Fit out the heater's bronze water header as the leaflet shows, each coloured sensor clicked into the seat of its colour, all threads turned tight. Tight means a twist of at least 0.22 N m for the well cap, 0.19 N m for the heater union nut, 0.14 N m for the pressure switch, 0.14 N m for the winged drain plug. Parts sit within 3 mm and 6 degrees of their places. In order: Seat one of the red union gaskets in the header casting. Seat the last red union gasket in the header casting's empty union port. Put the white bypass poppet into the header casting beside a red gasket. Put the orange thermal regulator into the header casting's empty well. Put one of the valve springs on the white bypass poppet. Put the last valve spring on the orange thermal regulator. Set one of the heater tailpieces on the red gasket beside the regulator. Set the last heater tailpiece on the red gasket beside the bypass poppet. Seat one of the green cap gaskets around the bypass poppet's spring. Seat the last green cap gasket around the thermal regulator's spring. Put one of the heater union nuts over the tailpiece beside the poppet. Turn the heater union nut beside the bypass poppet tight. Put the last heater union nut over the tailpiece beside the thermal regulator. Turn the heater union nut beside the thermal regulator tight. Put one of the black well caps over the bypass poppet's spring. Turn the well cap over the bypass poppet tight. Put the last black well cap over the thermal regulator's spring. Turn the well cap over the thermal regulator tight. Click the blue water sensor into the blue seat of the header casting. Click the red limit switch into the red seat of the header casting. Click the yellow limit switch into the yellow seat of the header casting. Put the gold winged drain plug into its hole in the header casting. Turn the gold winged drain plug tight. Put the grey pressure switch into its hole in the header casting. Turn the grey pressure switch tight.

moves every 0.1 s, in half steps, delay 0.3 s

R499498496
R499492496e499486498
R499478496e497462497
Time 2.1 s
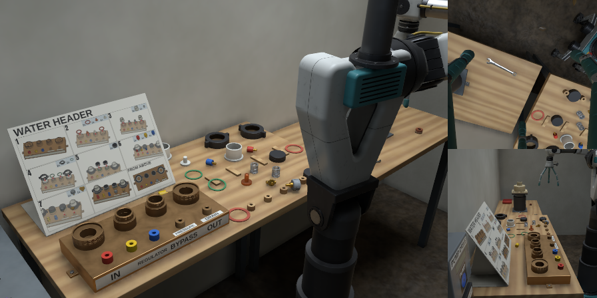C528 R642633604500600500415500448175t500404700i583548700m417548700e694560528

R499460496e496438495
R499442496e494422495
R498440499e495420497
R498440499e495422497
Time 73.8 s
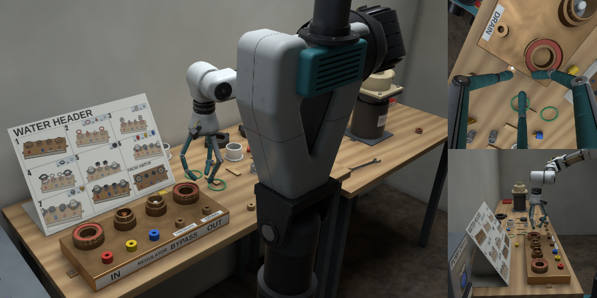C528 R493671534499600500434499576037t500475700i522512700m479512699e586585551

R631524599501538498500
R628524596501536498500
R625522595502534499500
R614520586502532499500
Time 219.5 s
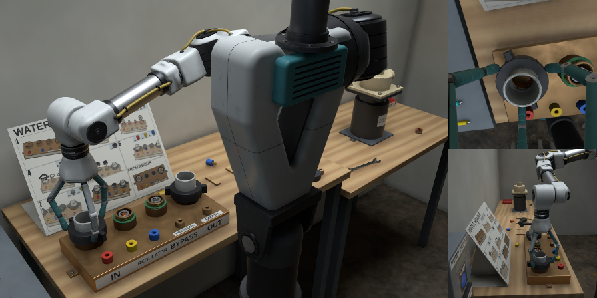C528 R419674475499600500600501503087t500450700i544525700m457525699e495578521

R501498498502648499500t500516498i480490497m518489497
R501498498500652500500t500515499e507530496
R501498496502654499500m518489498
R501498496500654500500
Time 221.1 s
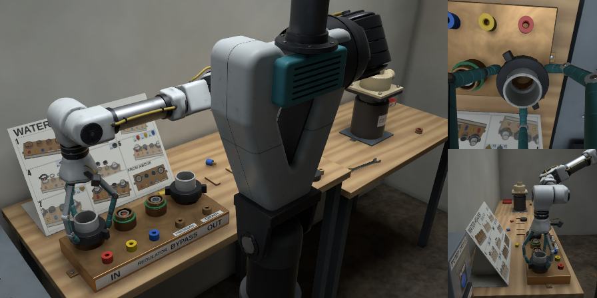C528 R419675475500600500400500497084t500452699i542524700m459526700e502602514

R501500498502656499500
R501500498502656499500e510552455
R501500498500656500500
R501498498500654500500
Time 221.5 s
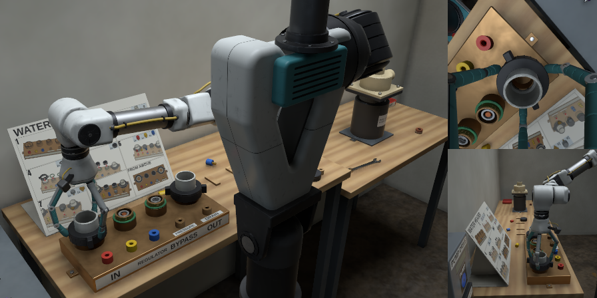C528 R419675475500600499433500574084t500453699i542524699m458526699e504611508

R501500498500646500500e507548446
R501500496502606499500i481491497m518488497
R501498496502560499500
hold
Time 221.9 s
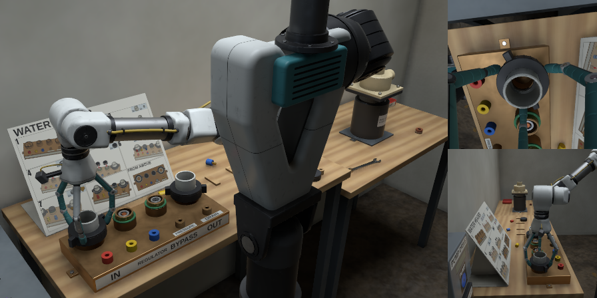C528 R419675475499600499513501599084t500452699i543524699m459526699e506619500

R501498498500508500500
Ri479491497
hold
hold
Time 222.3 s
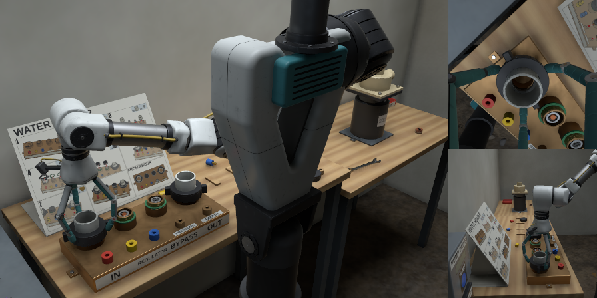C528 R419675475500600500547500588084t500452699i543524699m460526699e506621497

Rt500507499i490496499m509494499
R501494498t500499500i500500501m501500500
R501484498i501500500m499500500
R501472496502490499500t500499500i501501500m498501500
R499464496502454499500t500499500i501501499m498501500e486466531
R499466496502410499500t500498500i501501500m497502500e483436563
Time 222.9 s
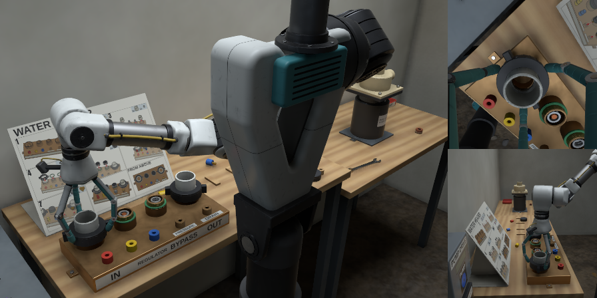C528 R419675475500600500548501588086t500450699i545524700m459526699e506622497

R499480498499376498500t500496500i502501500m496502500e484426573
R500494500499360498500t500497500i501501500m497501500e487432564
R502502499499356498500i500501500m498499500
R501500498498356499500
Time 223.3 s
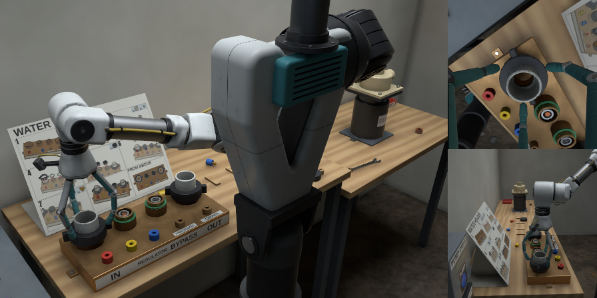C528 R419670474500600501529500596090t500449699i546525699m457527699e504618501

R501498498498354499500e492448538
R499498498498354499500
R499500498500354500500
R499500498500354500500
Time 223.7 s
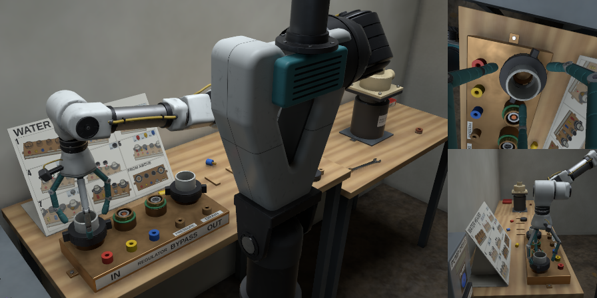C528 R419670475500600500444500583094t500446699i547526700m454527699e502605512

R501498496500354500500e490450524
R501498498500354500500
R499498498499354498500e492462515
R499498498499354498500
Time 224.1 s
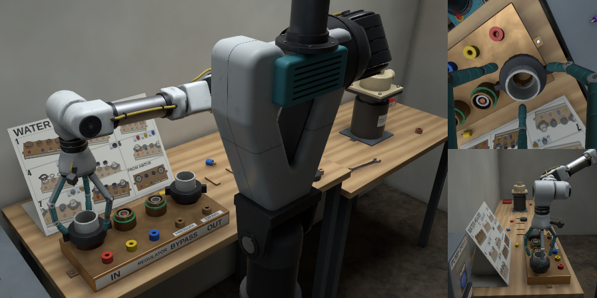C528 R419670475500600501401500516094t500446699i547526700m454527699e501598516

R499498498499354498500
R499498496500354500500
R499498498500354500500
R501498498500354500500
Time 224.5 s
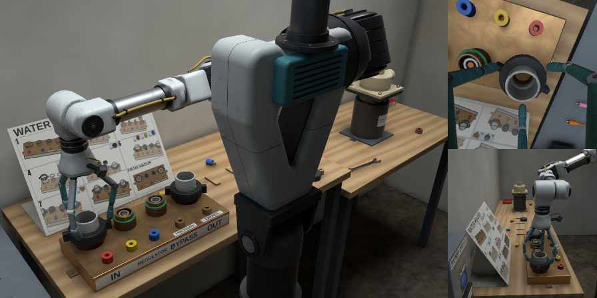C528 R419670475500600500421500439094t500446699i547527700m454527699e499592518

R499502498500354500500
R501508498499358498500
R499520496499382498500
R501530496500412500500
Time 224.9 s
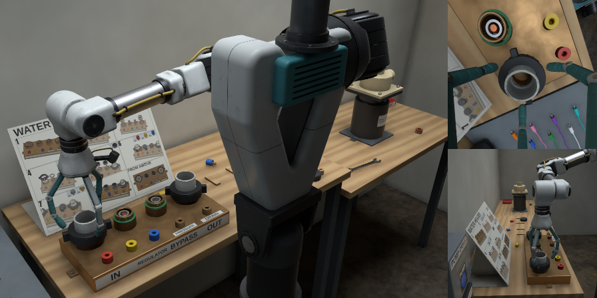C528 R419670475500600500490500400094t500446699i547527700m454527699e498586520

R499526496500448500500
R501516498
hold
hold
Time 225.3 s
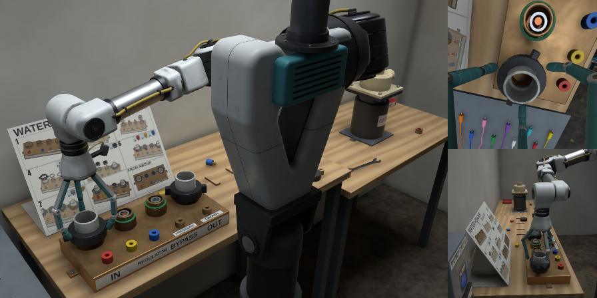C528 R419673475500600500547500412094t500446699i547527700m454527699e497584520

hold
R499498498500502500500t500503500i497499500m502498500
R499498498500506500500t500505500i496498500m504497500
R499498498500512500500t500505500i496498500m504497500
R499498496500524500500t500501500i496498500m505498500
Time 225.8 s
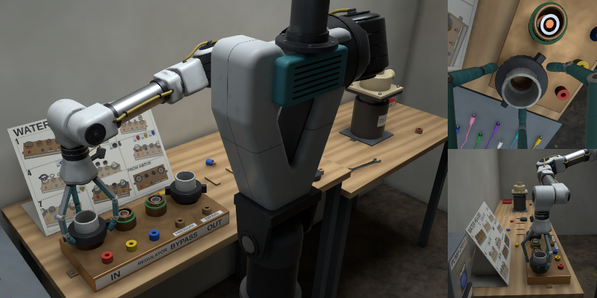C528 R419675475500600500557500418094t500446699i547526700m454527699e497585520

R499498496500558500500i496498500m500500501e501508498
R499500496500596500500i499500500m499500500
R499500498500626500500t500506500i494497499m507495499
R499500498500640500500t500512499i486493498m515491498
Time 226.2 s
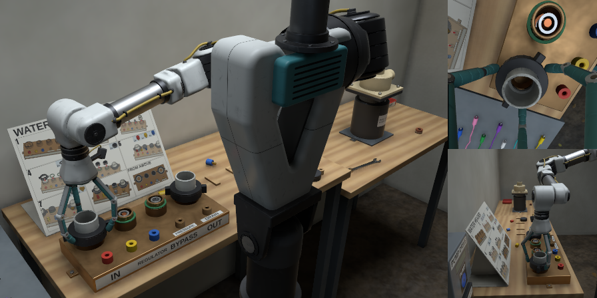C528 R419675475500600500550500413087t500449699i543525700m457525699e497586519

R501498498500644500500t500516498i481489497m519489497
R501500498500646500500
R501498496500646500500e511538488
R501498496502646499500
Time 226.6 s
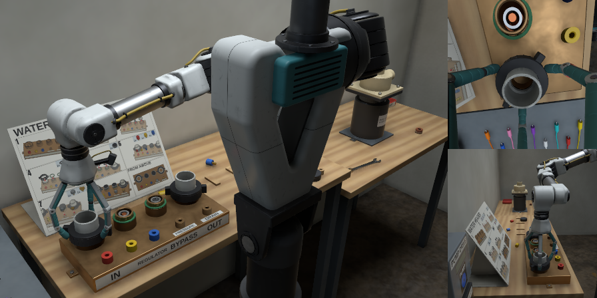C528 R419675475500600500485500401084t500451699i542524699m458524699e499591518

R501498496502646499500
R501498496500646500500
R501498496500646500500
R501498496500646500500e512546476
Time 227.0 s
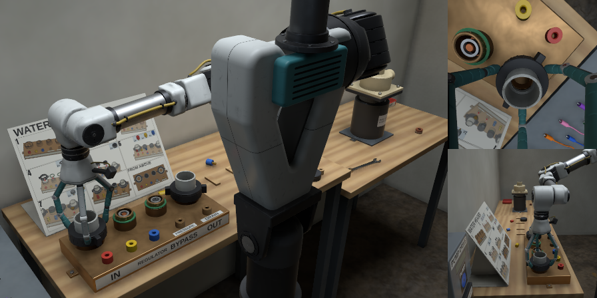C528 R419675475500600500418500443084t500452699i541524699m458525699e501598516

R501498496500646500500
R501498496500646500500
R501498496500646500500
R499498496500646500500e509546460
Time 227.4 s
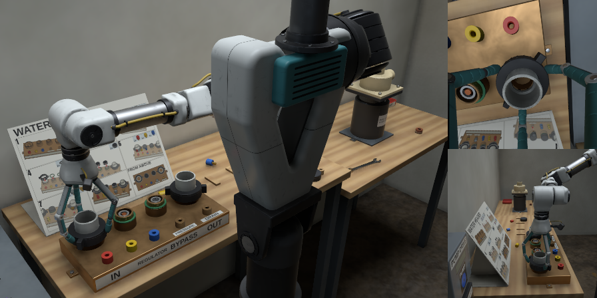C528 R419675475500600500401500511084t500452699i541525699m458525699e502604513

R499498496500646500500
R501498496500646500500
R501498496500646500500
R501498496500640500500e506544448
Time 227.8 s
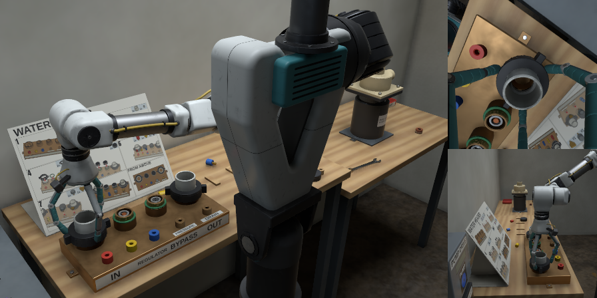C528 R419676475499600500448500586084t500452699i542524699m458525699e505614506

R501498496500602500500
hold
R501498498500522500500
hold
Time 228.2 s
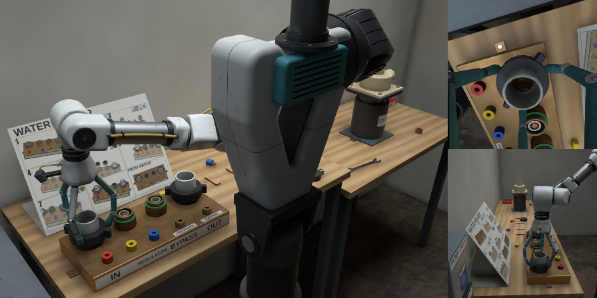C528 R419676475499600500525500597084t500452699i542524699m459525699e506621498

hold
hold
R499496496t500507499i490495499m508494499
R499492496t500499500i500500501m500500501
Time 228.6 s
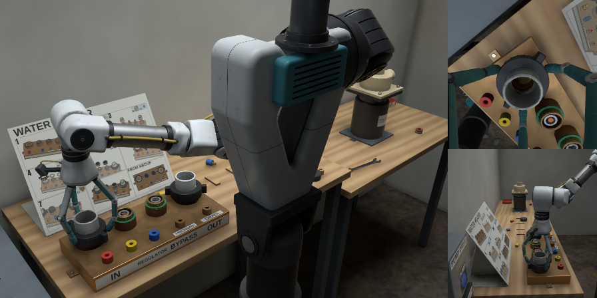C528 R419676475499600500541500591084t500452699i543524699m459525699e506622497

R499482496i501500500m499500500
R499470498500492500500t500499500i501500500m499501500
R498464499500452500500t500498500i501501499m499501499e487464535
R499468498500406500500t500497500i502501500m498501500e484438565
R500482500499372498500t500496500m497501500e486428573
R502494499499356498500i502501500e487432564
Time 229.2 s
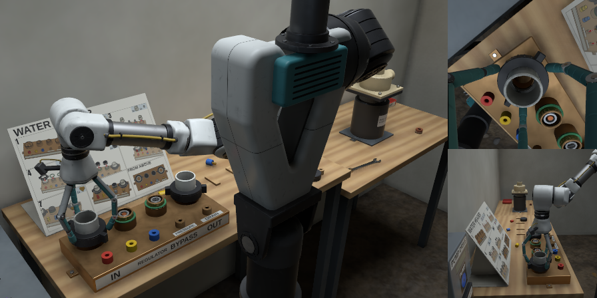C528 R419674475499600500540500592088t500450699i545525700m457526699e506621497

R501500498499350498500t500499501m498500500
R501500498500348500500i500501500
R501500496500348500500
R499498498500348500500
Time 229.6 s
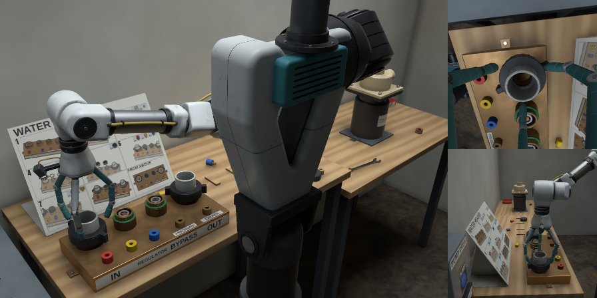C528 R419670475500600500471500596094t500446699i547526699m454527699e503609509

R499498498499348498500e488446531
R499498498499348498500
R499498498499346498500
R499498498498346501500
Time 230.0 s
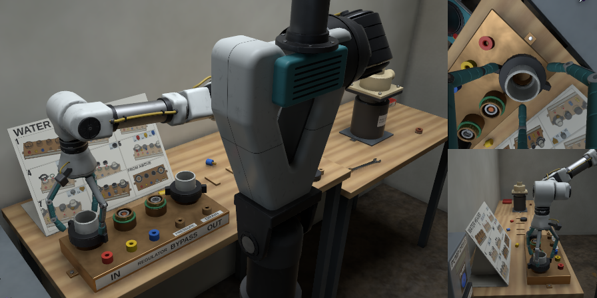C528 R419671475500600501414499551094t500446700i547527699m454527699e502603513

R501498498498346501500
R501498498500348500500
R499498498500348500500
R499498498500348500500
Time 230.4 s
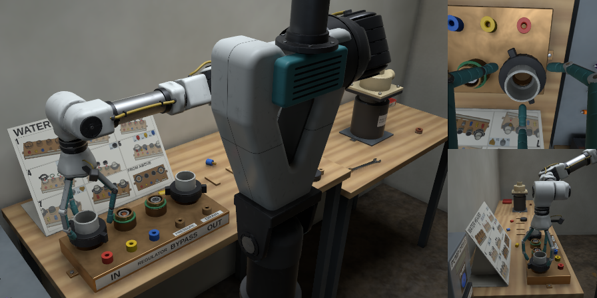C528 R419670475500600500409500458094t500446700i547527699m454527699e500594518

R499498498500348500500
R499498498500346500500
R501500498500346500500
R499498496500346500500
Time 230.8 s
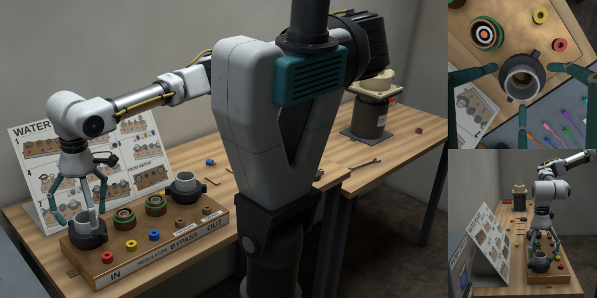C528 R419671475500600500462500408094t500446700i547527699m454527699e499589519

R501498496500348500500
R499498496500348500500
R501502498500348500500e490466503
R499508498500352500500
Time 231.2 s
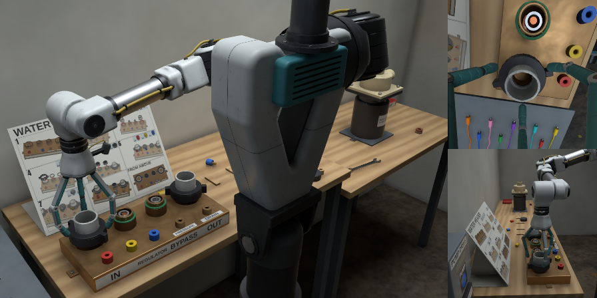C528 R419671475500600500554500416094t500446700i547527699m454527699e497582521

R499520498500376500500
R499530498500408500500
R501526496500446500500
R501516498
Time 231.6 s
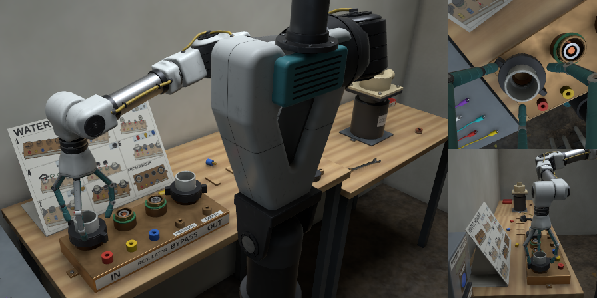C528 R419671475500600500599500484094t500446700i547527699m454527699e495578521

hold
hold
hold
hold
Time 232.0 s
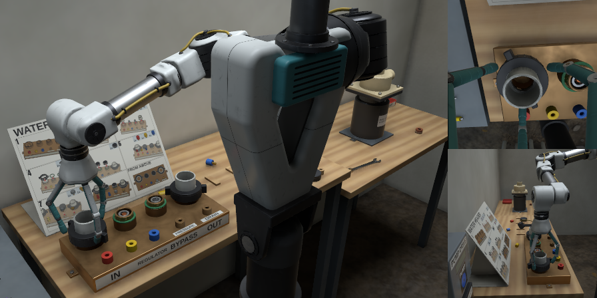C528 R419675475500600500599500515094t500446700i547527699m454527699e495578520

R499498496500502500500t500505500i496497500m504497500
R499498496500506500500
R499498496500512500500t500505500i496497500m504497500
R501498498500524500500t500499500i499500500m504498500
R501498498500562500500t500499500m504497500
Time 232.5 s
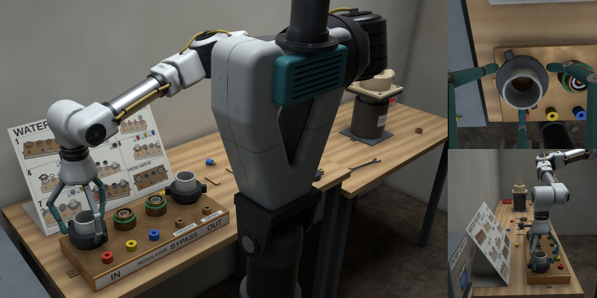C528 R419675475500600500599500515088t500450700i544525699m456525699e495579520

R501500498500604500500t500504500i494498500m505497500
R499500498500636500500t500511499i487493499m511493499
R499500498500652500500t500516497i481490497m518489497e510532497
R501500498500656500500t500515498i481490497m519489497
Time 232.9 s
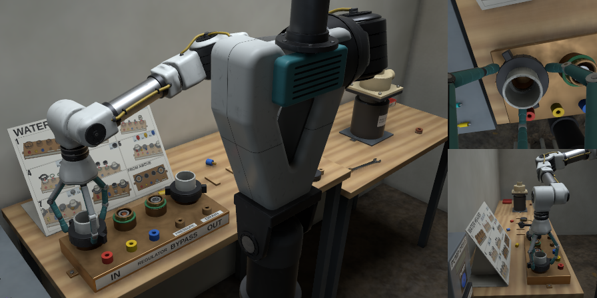C528 R419675475500600499600500495087t500449700i544525700m458525700e495580520

R501500496500658500500m519488497
R501498496500658500500
R501498496500658500500
R501498496500658500500
